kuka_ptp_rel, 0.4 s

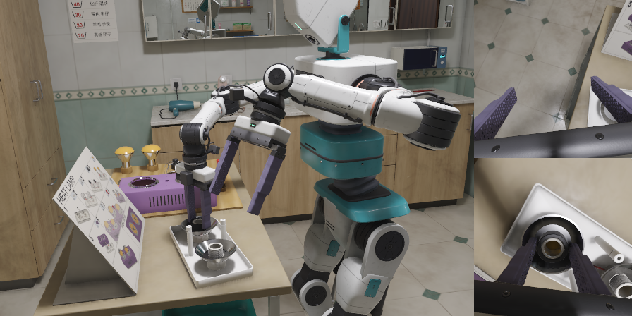R joints 81 -4 -92 59 -97 84 -146, 510 54 64, 1 0 -100, -48 88 0, 56. L joints 95 77 -79 118 -108 89 59, 490 403 269, 47 17 -87, 34 -94 0, 128. Torso joints 382. Base. Camera 697 1232 625, -24 -92 -30, -96 26 -4

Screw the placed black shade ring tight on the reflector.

R: PTP_REL {A1 -0.05, A2 0.03, A3 0.08, A4 -0.01, A5 -0.09, A6 0.05, A7 1.90}
R: GRIP(40.4)
